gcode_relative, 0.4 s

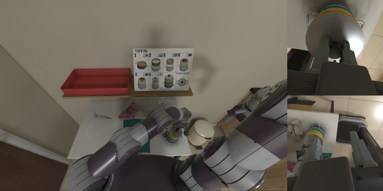R 272 -455 431, 0 0 -100, -96 -30 0, 54. L 375 -249 158, 1 2 -100, 1 -100 -2, 24. Base. Head 0 48. Camera 20 -2 944, 67 0 -74, 0 -100 0

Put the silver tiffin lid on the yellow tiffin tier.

T1 G91 G1 X0.3 Y-0.3 Z-0.2
T2 G91 G1 X-2.3 Y2.1 Z-0.7 A0.0 B0.0 C0.0 S14.7
